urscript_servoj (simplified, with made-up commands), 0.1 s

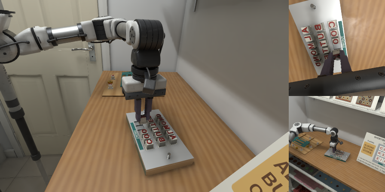R joints -16 100 88 98 80 90 3, 675 -290 76, 1 0 -100, -100 -7 -1, 17. Torso joints 628. Base. Camera 571 -640 329, 26 85 -45, 96 -26 5
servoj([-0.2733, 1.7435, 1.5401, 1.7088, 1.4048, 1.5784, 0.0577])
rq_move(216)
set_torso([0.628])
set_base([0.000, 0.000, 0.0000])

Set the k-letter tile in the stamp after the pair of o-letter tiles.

servoj([-0.2553, 1.7386, 1.5456, 1.6983, 1.4086, 1.5775, 0.0851])
rq_move(255)
set_base([0.000, 0.000, -0.0001])
